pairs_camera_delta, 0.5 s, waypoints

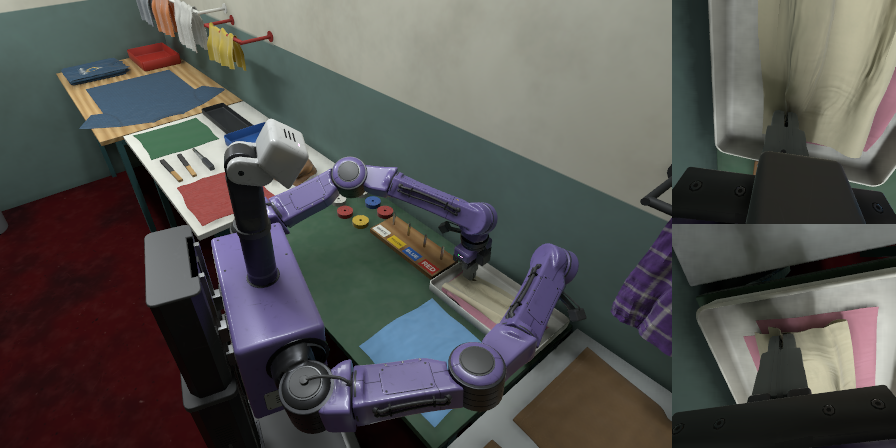R 492 239 1048, 12 73 68, -80 47 -37, 2. L 372 138 1178, 12 73 67, -80 48 -37, 2. Base. Camera 887, -3 -78 -63

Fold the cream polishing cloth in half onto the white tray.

R: position x=-1 y=+3 z=+2 rotation rx=-2.4 ry=-1.9 rz=+2.5 grip=-1 | L: position x=-1 y=+3 z=+2 rotation rx=-2.4 ry=-2.1 rz=+2.7 grip=-1 | base forward=+0 left=+0 turn_left=+0.0
